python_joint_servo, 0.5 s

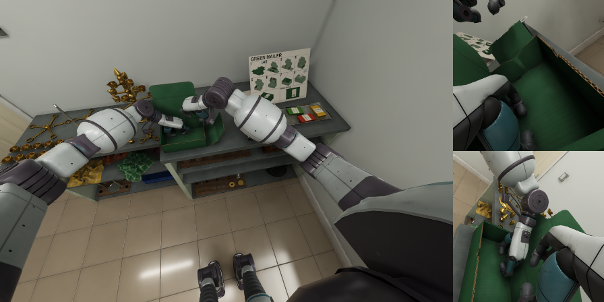R joints 53 28 -43 107 41 -65 -10, 711 -4 169, 30 -1 -95, 53 83 16, 20, tips 25 30 133, 26 86 135, 8 54 93. L joints 73 33 -75 68 100 -54 -71, 776 115 -1, 11 -1 -99, -4 100 -2, 16, tips 23 -33 130, 26 -83 131, 9 -54 92. Torso joints 530. Base. Camera 141 -17 694, 54 -13 -83, -24 -97 0
right.servo_j([0.926, 0.497, -0.757, 1.876, 0.712, -1.135, -0.174])
right.gripper.move(0.020)
right.move_thumb(0.025, 0.030, 0.133)
right.move_index(0.026, 0.086, 0.135)
right.move_middle(0.008, 0.054, 0.093)
left.servo_j([1.281, 0.576, -1.303, 1.179, 1.750, -0.944, -1.237])
left.gripper.move(0.016)
left.move_thumb(0.023, -0.033, 0.130)
left.move_index(0.026, -0.083, 0.131)
left.move_middle(0.009, -0.054, 0.092)
torso.move(0.530)
base.move(0.000, 0.000, 0.000)

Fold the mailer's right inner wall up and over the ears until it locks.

right.servo_j([0.993, 0.584, -0.743, 1.768, 1.124, -1.074, -0.586])
right.gripper.move(0.019)
right.move_thumb(0.024, 0.031, 0.133)
left.servo_j([1.271, 0.569, -1.304, 1.159, 1.749, -0.936, -1.257])
left.gripper.move(0.022)
left.move_thumb(0.024, -0.029, 0.133)
left.move_index(0.025, -0.087, 0.135)
left.move_middle(0.009, -0.054, 0.091)
torso.move(0.529)
